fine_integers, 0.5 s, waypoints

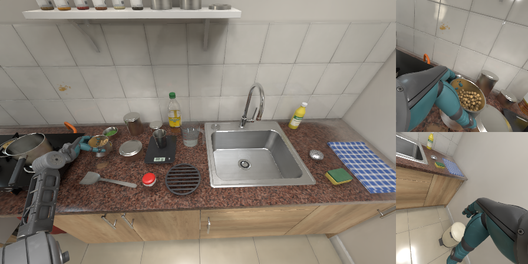R 398 -497 1038, 0 0 -100, 100 0 0, 96, tips 15 -12 123, 21 106 124, 4 106 125, -13 107 122. L 226 800 957, 79 -2 -62, -8 -99 -7, 80, tips 17 3 125, 21 -91 126, 3 -92 125, -13 -91 121. Base. Head 47 42. Camera 217 61 1538, 51 54 -67, 73 -68 0
39750,-49686,103762,-22215,-22211,-9,9600,1493,-1203,12307,2112,10564,12424,394,10632,12533,-1255,10668,12163,22561,80027,95690,-27932,1623,-13618,7985,1668,338,12480,2052,-9132,12565,335,-9162,12491,-1293,-9067,12124,0,0,0,8174,7368

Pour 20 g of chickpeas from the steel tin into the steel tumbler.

39780,-49663,103787,-22206,-22201,-14,9600,1493,-1201,12307,2112,10562,12425,394,10631,12533,-1255,10666,12163,16478,81516,90416,-26556,-1563,-15150,6554,1650,-3362,12479,2042,-6992,12467,369,-7559,12321,-1246,-8517,12135,0,-3,12,8140,7368
